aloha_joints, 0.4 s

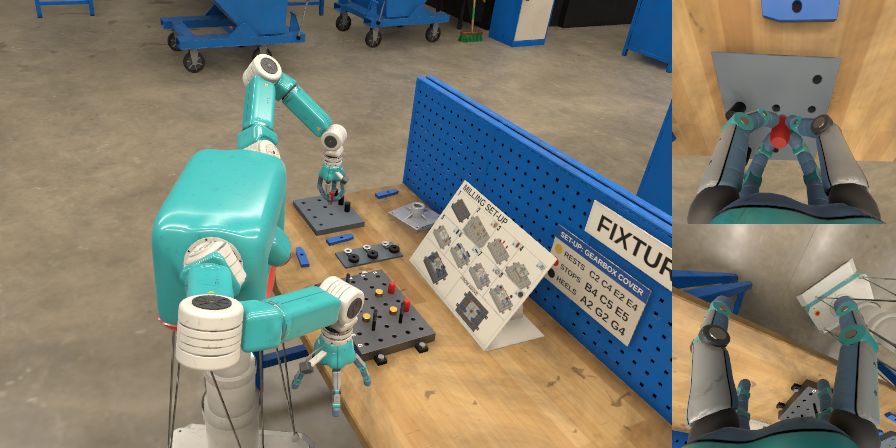R joints 123 101 -124 140 -79 72 133, 289 -357 166, -1 0 -100, -17 98 0, 126, tips 0 -73 123, 72 0 123, 0 72 123, -72 0 123. L joints 39 126 -69 129 -78 52 -90, 234 524 96, 0 0 -100, -25 -97 0, 14, tips 0 11 122, 16 0 122, 0 -16 122, -12 0 122. Torso joints 450. Base. Camera 287 -1224 1079, -1 85 -53, 100 5 6
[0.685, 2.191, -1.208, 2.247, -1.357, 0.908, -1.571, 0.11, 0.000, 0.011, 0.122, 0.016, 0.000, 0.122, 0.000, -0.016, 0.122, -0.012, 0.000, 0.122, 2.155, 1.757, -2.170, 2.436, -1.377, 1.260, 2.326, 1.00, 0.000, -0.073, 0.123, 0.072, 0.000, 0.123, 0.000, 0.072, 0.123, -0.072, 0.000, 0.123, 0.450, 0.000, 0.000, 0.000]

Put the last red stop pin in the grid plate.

[0.738, 1.883, -0.974, 2.396, -1.537, 1.172, -0.981, 0.00, 0.000, 0.002, 0.117, 0.004, 0.001, 0.116, 0.000, -0.003, 0.115, 0.001, 0.001, 0.115, 2.155, 1.756, -2.171, 2.435, -1.376, 1.260, 2.325, 1.00, 0.000, -0.073, 0.123, 0.072, 0.000, 0.123, 0.000, 0.072, 0.123, -0.072, 0.000, 0.123, 0.450, 0.000, 0.000, 0.000]
